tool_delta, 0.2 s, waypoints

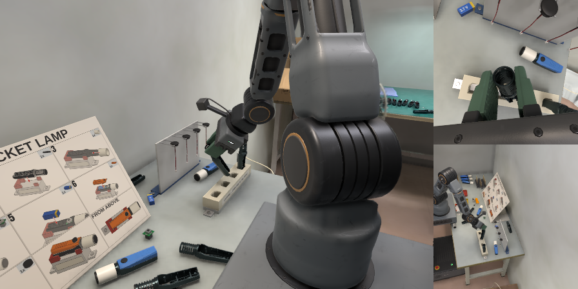R -9 321 720, -57 74 35, 9 -37 93, 24. Base. Camera 490, 0 40 92, 100 0 0

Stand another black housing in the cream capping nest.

R488518492497509516495 B500500500
